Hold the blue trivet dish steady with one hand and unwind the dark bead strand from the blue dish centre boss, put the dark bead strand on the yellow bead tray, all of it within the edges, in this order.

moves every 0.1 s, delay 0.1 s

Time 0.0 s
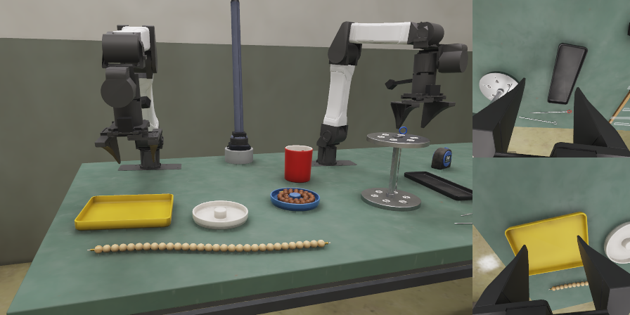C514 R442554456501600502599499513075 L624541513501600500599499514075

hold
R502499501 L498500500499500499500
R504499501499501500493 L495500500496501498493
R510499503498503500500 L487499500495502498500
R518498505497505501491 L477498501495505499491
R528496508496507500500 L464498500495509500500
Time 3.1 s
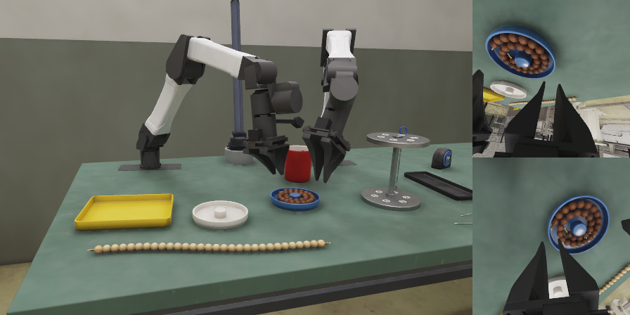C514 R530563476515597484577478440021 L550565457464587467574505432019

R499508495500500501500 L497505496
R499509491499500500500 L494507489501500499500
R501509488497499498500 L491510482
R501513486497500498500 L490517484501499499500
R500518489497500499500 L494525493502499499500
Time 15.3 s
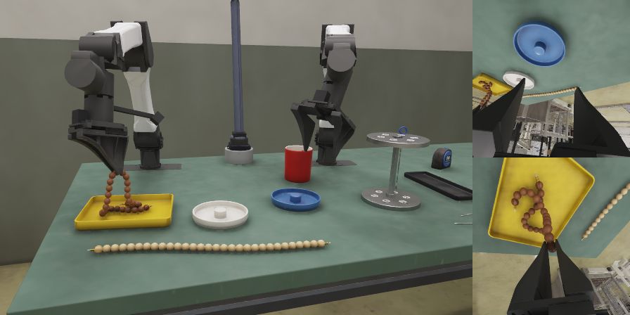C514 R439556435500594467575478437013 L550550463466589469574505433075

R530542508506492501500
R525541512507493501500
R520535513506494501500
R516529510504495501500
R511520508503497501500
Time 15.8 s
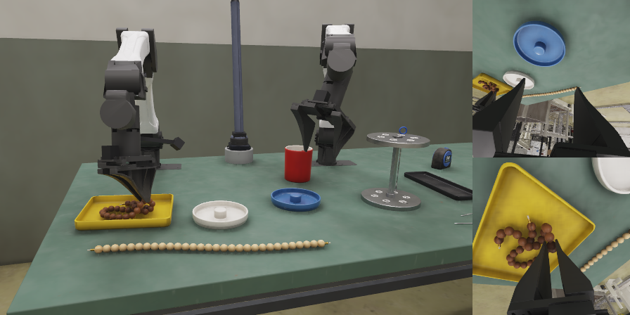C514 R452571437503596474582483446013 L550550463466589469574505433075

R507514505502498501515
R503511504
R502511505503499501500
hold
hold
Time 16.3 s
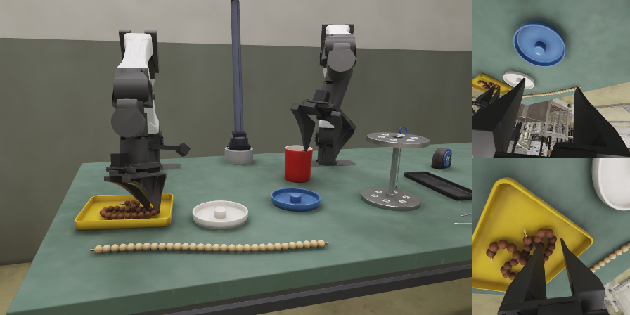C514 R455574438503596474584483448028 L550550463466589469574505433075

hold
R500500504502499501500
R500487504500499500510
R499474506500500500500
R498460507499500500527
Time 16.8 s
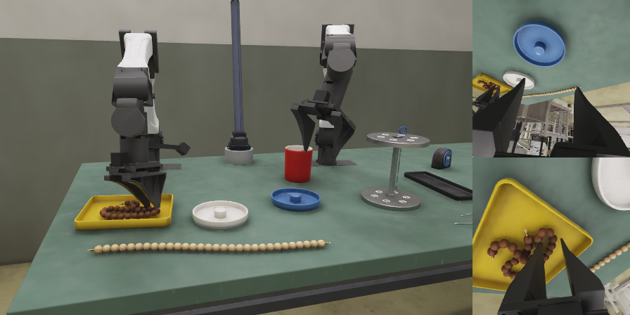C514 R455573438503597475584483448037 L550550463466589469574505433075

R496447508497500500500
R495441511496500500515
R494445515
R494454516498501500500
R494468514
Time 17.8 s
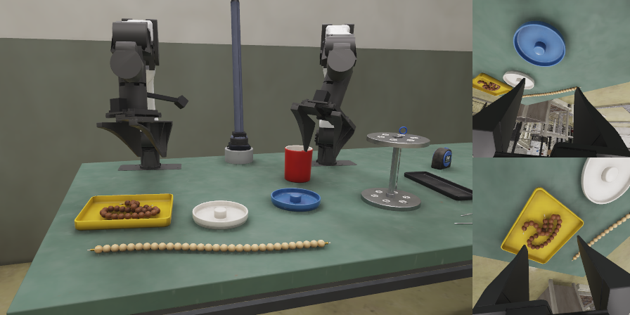C514 R452547448503597476584485447075 L550550463466589469574505433075

hold
hold
hold
hold
hold
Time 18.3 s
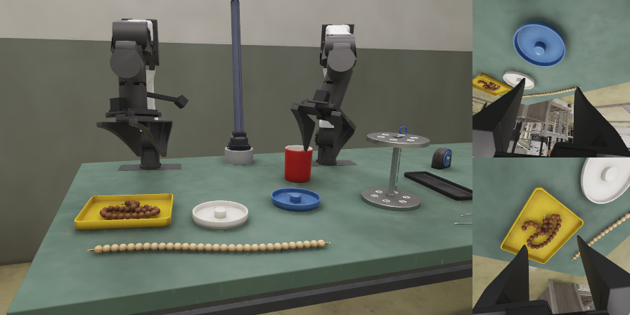C514 R452547448503597476584484447075 L550550463466589469574505433075

hold
hold
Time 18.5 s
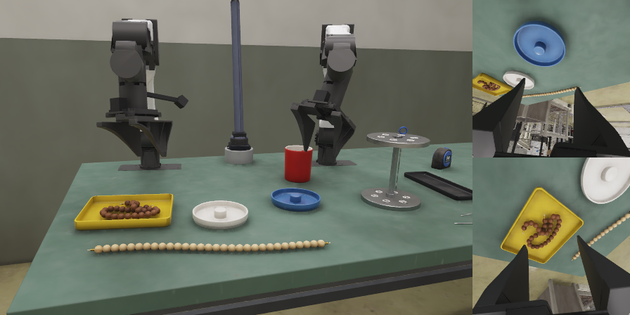C514 R452547448503597476584484447075 L550550463466589469574505433075

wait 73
R498493500
hold
hold
hold
hold
hold
hold
hold
hold
hold
hold
hold
hold
hold
hold
hold
hold
hold
hold
hold
hold
hold
hold
hold
hold
hold
hold
hold
hold
hold
hold
hold
hold
hold
hold
hold
hold
hold
hold
hold
hold
hold
hold
hold
hold
hold
hold
hold
hold
hold
hold
hold
hold
hold
hold
hold
hold
hold
hold
hold
hold
hold
hold
hold
hold
hold
hold
hold
hold
hold
done
